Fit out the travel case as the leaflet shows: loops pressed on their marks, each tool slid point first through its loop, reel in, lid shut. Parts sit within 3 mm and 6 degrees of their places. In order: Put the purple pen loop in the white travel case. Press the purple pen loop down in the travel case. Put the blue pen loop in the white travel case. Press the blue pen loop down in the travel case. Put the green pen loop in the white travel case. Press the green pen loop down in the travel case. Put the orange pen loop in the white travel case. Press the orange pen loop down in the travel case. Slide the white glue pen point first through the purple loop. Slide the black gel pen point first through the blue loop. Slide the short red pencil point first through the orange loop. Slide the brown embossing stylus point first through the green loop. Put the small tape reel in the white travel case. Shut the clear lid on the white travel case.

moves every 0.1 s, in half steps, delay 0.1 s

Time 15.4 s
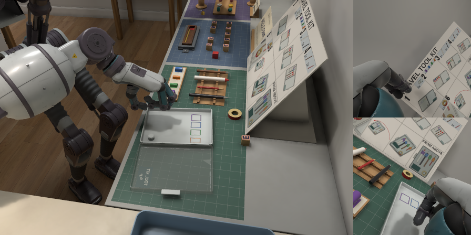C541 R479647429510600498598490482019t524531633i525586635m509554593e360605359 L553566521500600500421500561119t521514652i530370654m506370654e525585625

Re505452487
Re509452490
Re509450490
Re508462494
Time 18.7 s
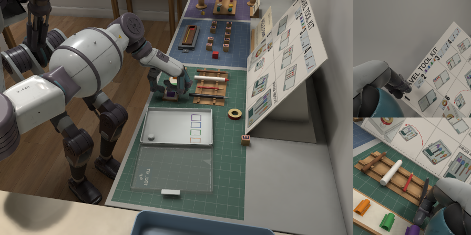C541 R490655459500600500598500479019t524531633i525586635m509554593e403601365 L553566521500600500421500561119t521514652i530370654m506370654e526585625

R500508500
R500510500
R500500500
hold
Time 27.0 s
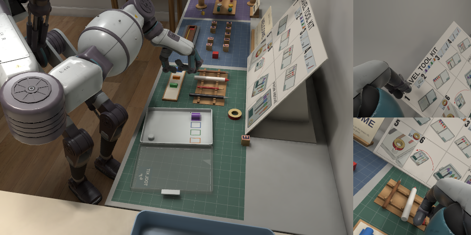C541 R500647480505600500598495479017t524532633i526585635m509554592e428600377 L553566521500600500421500561119t521514652i530370654m506370654e526585625

R492516560500504500500e550522549
R496528534
R499520514
hold
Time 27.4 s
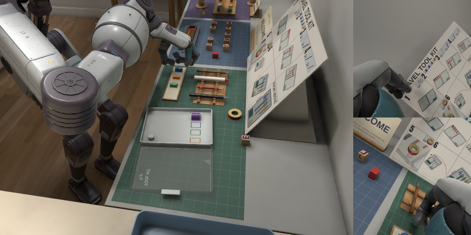C541 R498650493506600499597494476017t524531633i526585635m509554592e439605388 L553566522500600500421500561119t521514652i530370654m506370654e526585625

hold
hold
R498512500
R498522500
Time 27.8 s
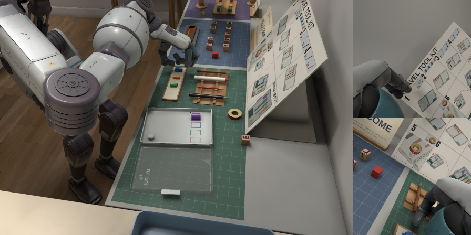C541 R498651494506600499597494476017t524532633i526585635m509554592e439605388 L553566521500600500421500561119t521514652i530370654m506370654e526585625

R498526500
R500520500
R500512502
hold
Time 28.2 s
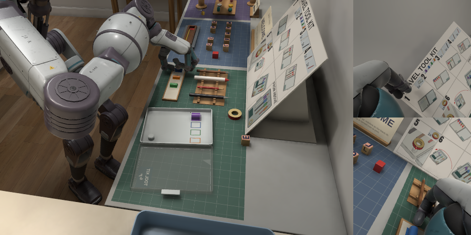C541 R498656494506600499597494476017t524532633i526585635m509554592e438608389 L553566521500600500421500561119t521514652i530370654m506370654e526585625

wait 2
Rt500503501i500496500
Rt500504501i500495500
Ri500495500
Rt500503500
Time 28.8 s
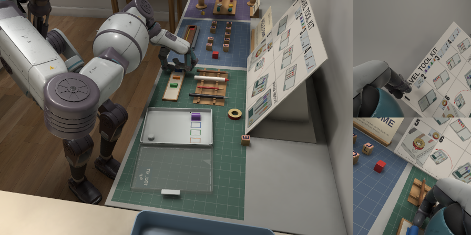C541 R497656494506600499597494476013t524534633i526581635m509554592e438609389 L553566521500600500421500561119t521514652i530370654m506370654e526585625

Ri500498500
Rt500502500
Rt500499500i500498499m500500499
Rm500500497
Rt501500500i500498499m500500496
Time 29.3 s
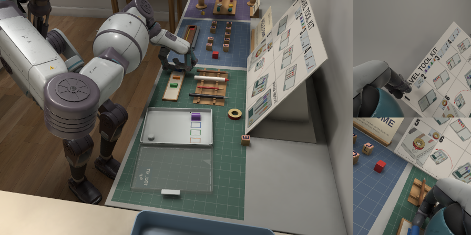C541 R498656494506600499597494476010t524536633i526578635m509554592e438609389 L553566521500600500421500561119t521514652i530370654m506370654e526585625

Rm500500496
Rm500500497
Rt500501500m500500497
hold
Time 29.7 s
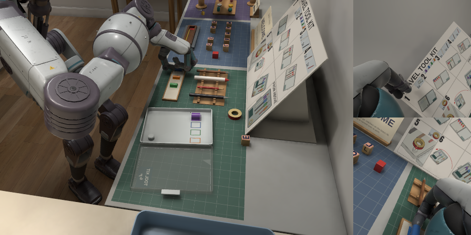C541 R498656494506600499597494476009t524536632i526577634m509554587e438609389 L553566521500600500421500561119t521514652i530370654m506370654e526585625

R500490500
R500470498e508478500
R504456484t500501500e501466488
R509454461499500498500e479464466
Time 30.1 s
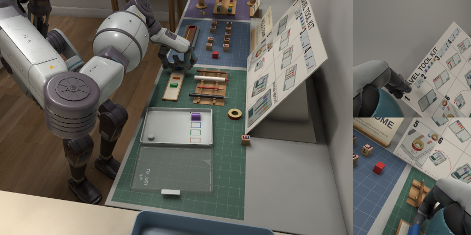C541 R498654494506600499597494476008t524537632i526577634m509554586e439607388 L553566521500600500421500561119t521514652i530370654m506370654e526585625

R511468435499498496500e452468450
R514484415501496496500i500498500m500500501e427472436
R516496403501496496500e413478433
R517500401499496496500m500500502e410480438
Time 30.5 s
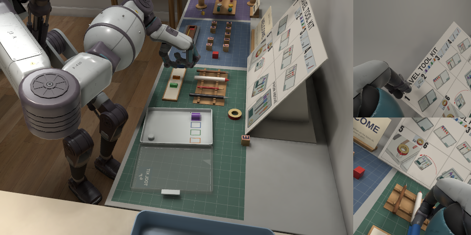C541 R500646481508600499597492477008t524537633i526576634m509554586e429600379 L553566521500600500421500562119t521514652i530370654m506370654e526585625

R517502401499496496500i500499500m500500502e408482444
R516500403501496494500m500500502e408482452
R516500403501496494500m500500502e409482456
R517500401499496494500t500500501m500500502e414482464
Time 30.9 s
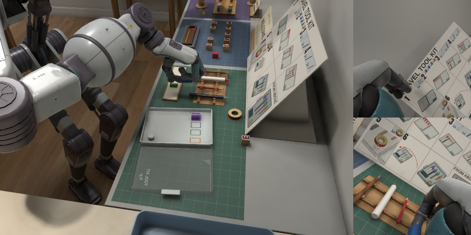C541 R504646460511599499597489481007t524537633i527576635m509554588e410595367 L553566521500600500421500562119t521514652i530370654m506370654e526585625

R517500401499496496500e419484469
R516500403499496496500m500500501e422484472
R516502405501496494500m500500501e429486479
R515504409501496494500e434488483
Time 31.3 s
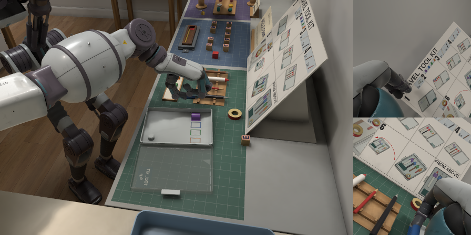C541 R508646438514599498598485484008t524537634i527575635m509554590e393591360 L553566521500600500421500562119t521514652i530370654m506370654e525585625

R513512427t500500499
R508526457m500500501
R505530481499500498500
hold
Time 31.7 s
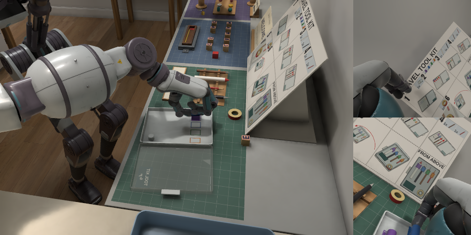C541 R510649423517599499598483486008t524536633i527575635m509554591e383591357 L553566521500600500421500561119t521514652i530370654m506370654e526585625

R499504498
R498500500500500500500
hold
hold
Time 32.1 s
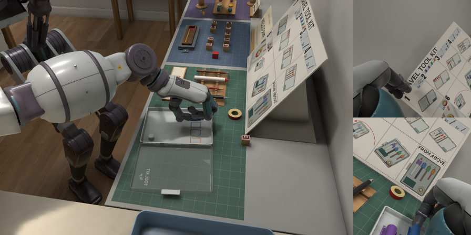C541 R510651422518598498597482486008t524536633i527575635m509554591e382592357 L553566521500600500421500561119t521514652i530370654m506370654e526585625

R500510500
R500522502
R498526501
R500520500
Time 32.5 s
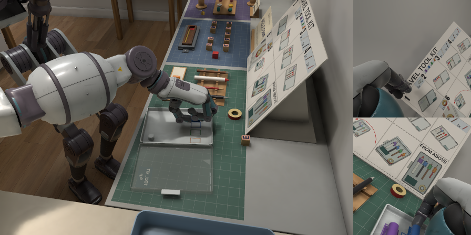C541 R510654422517598499597483486008t524536633i527575635m509554591e382594358 L553566521500600500421500561119t521514652i530370654m506370654e526585625

R500512500
hold
hold
hold
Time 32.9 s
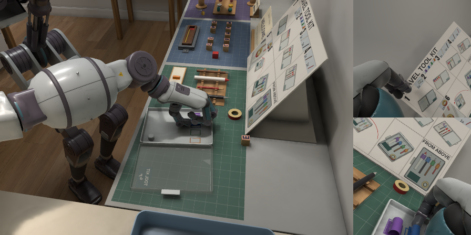C541 R510656422517598498597483486008t524536633i527575635m509554591e382595358 L553566521500600500421500561119t521514652i530370654m506370654e526585625

hold
Ri500501500
Rt500499500
Rt500498500i500501500
Rt500498500i500502500
Rt500496500i499504500
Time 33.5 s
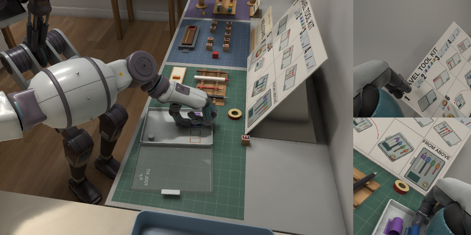C541 R510656422518598498597482486009t524535633i527576635m509554591e382595358 L553566521500600500421500561119t521514652i530370654m506370654e526585625

Rt500496501
Rt500497500
Rt500498500i500501500
Rt500498500
hold
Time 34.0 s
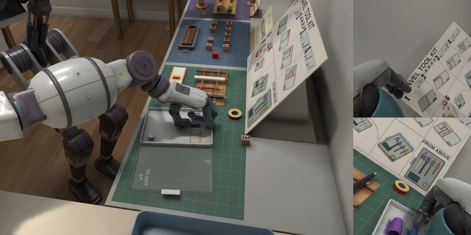C541 R510656422517598498597483486016t524531632i526580635m509554591e382595358 L553566521500600500421500561119t521514652i530370654m506370654e526585625

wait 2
R498494500501498504500
R498488500500496508500e511472496
R496484499500498510500t500501501i500502500
R494486501502498511500t500502500m500500501
